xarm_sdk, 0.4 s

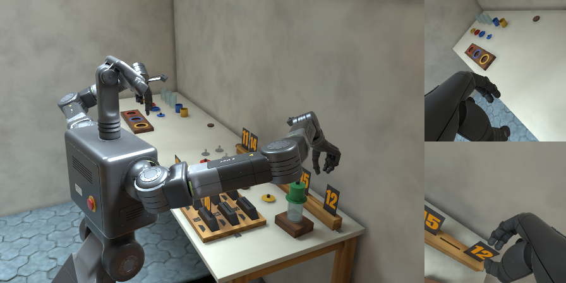R 659 -296 219, 0 0 -100, 97 -25 0, 22, tips 15 29 124, 24 65 125, 6 65 125, -10 41 66, -22 39 60. L 425 500 290, 0 0 -100, -57 -82 0, 49, tips 15 -15 125, 24 -79 126, 6 -78 125, -10 -40 66, -21 -39 60. Base. Camera -403 -976 850, 58 71 -40, 77 -64 -1
right.set_servo_cartesian([659.2, -295.6, 219.3, -180.0, 0.3, 75.3])
right.set_gripper_position(192)
right.move_thumb(14.8, 28.7, 124.2)
right.move_index(23.8, 65.2, 125.3)
right.move_middle(6.1, 65.4, 125.5)
right.move_ring(-10.2, 40.6, 65.9)
right.move_little(-21.6, 38.6, 59.7)
left.set_servo_cartesian([425.3, 499.7, 289.7, 180.0, -0.1, -34.9])
left.set_gripper_position(430)
left.move_thumb(15.0, -15.0, 124.5)
left.move_index(23.9, -78.8, 125.7)
left.move_middle(6.3, -78.2, 125.2)
left.move_ring(-10.0, -40.1, 66.3)
left.move_little(-21.1, -39.3, 59.6)
base.move(0.0, 0.0, 0.0)

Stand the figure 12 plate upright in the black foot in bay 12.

right.set_servo_cartesian([694.7, -328.4, 146.6, -179.9, 0.2, 75.2])
right.set_gripper_position(193)
right.move_middle(6.1, 65.7, 125.6)
right.move_little(-21.4, 38.5, 59.7)
left.set_servo_cartesian([425.5, 499.8, 289.4, 179.9, -0.1, -34.9])
left.set_gripper_position(429)
left.move_thumb(15.2, -14.5, 124.5)
left.move_index(23.9, -78.4, 125.7)
left.move_middle(6.2, -77.5, 125.2)
left.move_ring(-10.2, -40.4, 65.6)
left.move_little(-20.8, -39.3, 59.6)
base.move(0.2, 0.1, 0.0)
